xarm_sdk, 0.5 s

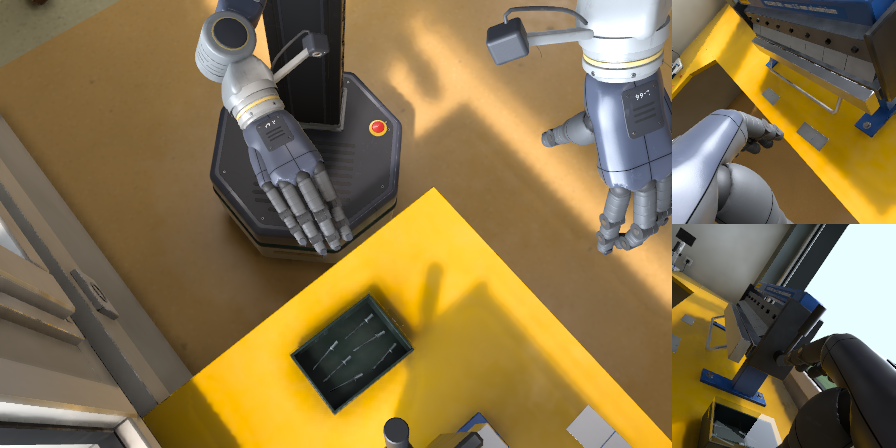R 457 108 179, 52 41 -75, 65 38 66, 96, tips 15 -12 123, 21 104 125, 4 107 125, -13 107 122, -28 103 103. L 471 358 360, 2 -1 -100, -88 -48 -2, 96, tips 15 12 123, 21 -106 124, 4 -106 125, -13 -107 122, -28 -104 102. Camera 725 145 943, -32 -3 -95, -10 100 0
right.set_servo_cartesian([456.8, 107.8, 179.1, 138.6, -3.9, 123.8])
right.set_gripper_position(850)
right.move_thumb(15.4, -12.4, 123.0)
right.move_index(21.5, 104.0, 124.8)
right.move_middle(3.8, 106.7, 125.2)
right.move_ring(-12.9, 106.7, 121.9)
right.move_little(-27.7, 103.2, 102.9)
left.set_servo_cartesian([471.3, 358.5, 360.4, -179.0, -1.2, -61.6])
left.set_gripper_position(850)
left.move_thumb(15.1, 12.0, 123.1)
left.move_index(21.1, -105.7, 124.2)
left.move_middle(4.0, -106.2, 125.3)
left.move_ring(-12.5, -106.9, 121.5)
left.move_little(-28.1, -104.4, 102.2)

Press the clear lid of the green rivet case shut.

right.set_servo_cartesian([455.1, 106.9, 180.9, 138.8, -3.9, 123.9])
right.move_thumb(16.1, -12.6, 122.5)
right.move_index(21.5, 106.0, 124.7)
right.move_ring(-12.8, 106.6, 121.9)
right.move_little(-27.8, 104.6, 101.6)
left.set_servo_cartesian([472.1, 359.2, 359.7, -179.0, -1.2, -61.6])
